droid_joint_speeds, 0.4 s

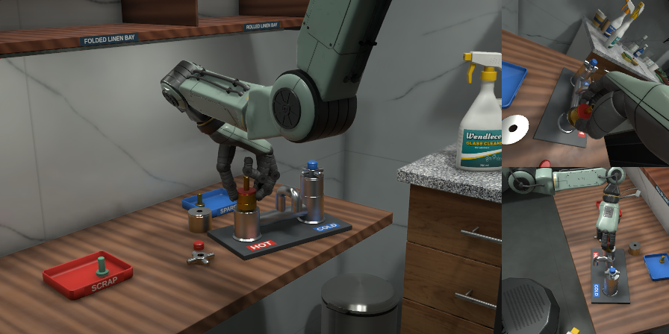R joints 23 17 77 -36 -105 103, 472 -296 112, 0 0 -100, -66 -75 0, 30, tips 19 31 148, 32 79 150, 7 79 150, -13 52 68. Torso joints 817. Camera -122 720 517, 48 -83 -29, -87 -49 -1

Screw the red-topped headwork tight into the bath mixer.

[0.00, -0.02, 0.02, -0.01, 0.03, -0.04, 0.72, -0.006, -0.060, 0.019, 0.009, 0.035, 0.009, 0.000, 0.034, 0.009, 0.000, 0.000, 0.000, 0.000]
